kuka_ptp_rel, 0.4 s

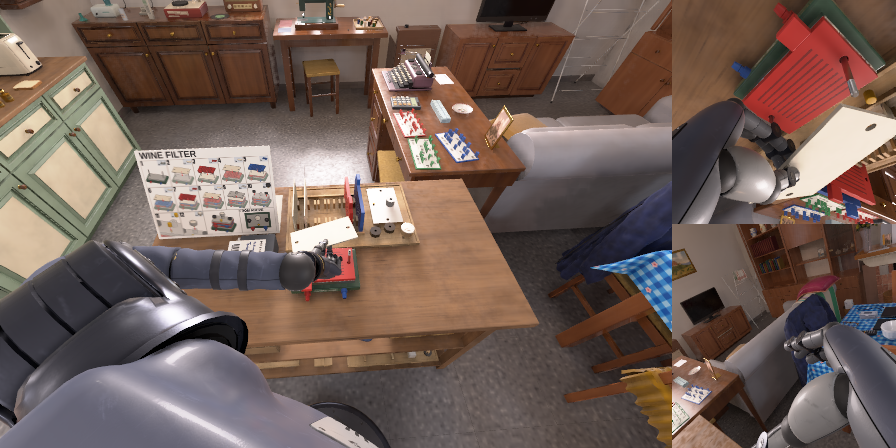R joints -10 46 64 126 82 -75 52, 407 -452 565, 61 63 -48, 78 -59 22, 96, tips 15 -12 123, 21 106 124, 4 106 125, -13 107 122, -28 104 102. L joints 1 55 -43 125 -2 -65 -84, 441 304 177, 90 37 -23, 10 33 94, 0, tips 15 -39 124, 24 -53 126, 7 -54 125, -10 -42 56, -22 -42 51. Torso joints 897. Base. Head 35 51. Camera 113 43 783, 52 36 -77, 57 -82 0

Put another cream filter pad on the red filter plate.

R: PTP_REL {A1 0.01, A2 0.01, A3 -0.06, A4 -0.01, A5 -0.03, A6 0.03, A7 0.01}
L: PTP_REL {A1 -3.28, A2 -0.82, A3 -6.29, A4 -2.42, A5 -13.41, A6 1.37, A7 -4.17}
